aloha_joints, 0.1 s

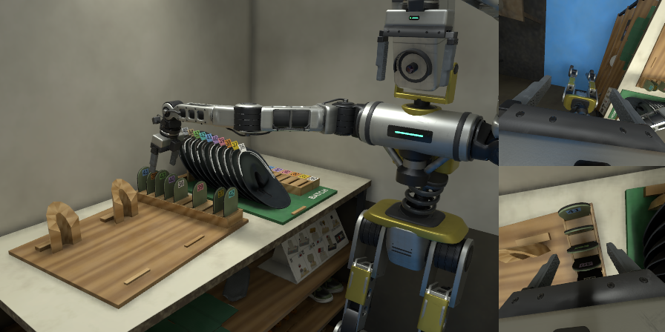R joints 93 35 93 53 86 70 -4, 318 -759 154, 3 -30 -95, -99 -11 0, 89. L joints 156 6 -130 55 157 -111 37, 395 84 531, 0 0 -100, 0 -100 0, 110. Torso joints 458. Base. Camera 1246 375 628, -74 -60 -31, -63 78 1
[2.727, 0.102, -2.275, 0.968, 2.738, -1.937, 0.654, 1.00, 1.625, 0.617, 1.625, 0.920, 1.509, 1.229, -0.075, 0.81, 0.458, 0.000, 0.000, 0.000]

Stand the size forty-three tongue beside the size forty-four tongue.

[2.727, 0.102, -2.275, 0.969, 2.738, -1.937, 0.654, 1.00, 1.566, 0.645, 1.673, 0.870, 1.527, 1.192, -0.053, 0.81, 0.458, 0.000, 0.000, 0.000]
